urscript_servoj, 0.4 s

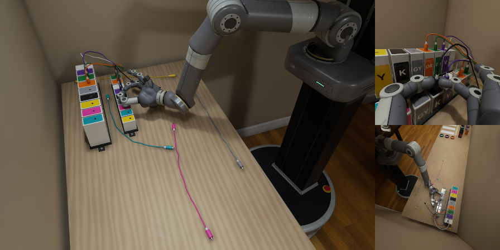R joints 18 74 -10 93 55 -83 113, 697 -437 83, 64 -77 -6, -77 -64 5, 5, tips 0 -17 157, 30 94 176, 0 11 159, -30 94 176. Torso joints 835. Base. Camera 929 532 813, -35 -62 -70, -87 50 0
servoj([0.3095, 1.2916, -0.1699, 1.6246, 0.9554, -1.4548, 1.9667])
rq_move(247)
set_thumb([0.000, -0.017, 0.157])
set_index([0.030, 0.094, 0.176])
set_middle([0.000, 0.011, 0.159])
set_ring([-0.030, 0.094, 0.176])
set_torso([0.835])
set_base([0.000, 0.000, 0.0000])

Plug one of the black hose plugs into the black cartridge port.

servoj([0.3141, 1.3362, -0.1666, 1.5826, 0.9587, -1.4553, 1.9668])
rq_move(255)
set_thumb([0.000, 0.003, 0.144])
set_middle([0.000, -0.020, 0.135])
set_base([0.000, 0.000, 0.0001])
